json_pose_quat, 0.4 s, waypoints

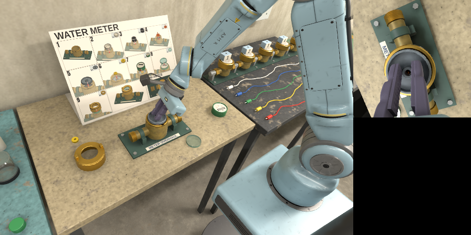R 452 254 96, 9 51 -85, 99 -17 1, 14. Camera 27 544 579, 54 -48 -69, -58 -81 11
{"arm": {"position": [0.452, 0.254, 0.096], "rotation": [0.172, -0.735, -0.622, -0.209], "gripper": 0.014}}

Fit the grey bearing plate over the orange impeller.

{"arm": {"position": [0.452, 0.254, 0.079], "gripper": 0.010}}
